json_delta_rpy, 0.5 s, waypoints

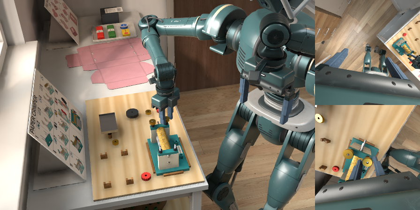R 313 -256 130, 0 1 -100, -99 -13 0, 32. L 405 217 478, 0 0 -100, 0 -100 0, 110. Base. Camera 1103 657 1065, -51 -63 -58, -75 66 -4

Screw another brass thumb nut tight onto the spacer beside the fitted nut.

{"right": {"position": {"x": -1.0, "y": -0.7, "z": 0.3}, "rotation": {"roll": 0.1, "pitch": 0.1, "yaw": 63.4}}, "left": {"position": {"x": 0.1, "y": 0.1, "z": 0.1}}, "base": {"forward": -0.2, "left": -0.1, "turn_left": 0.0}}
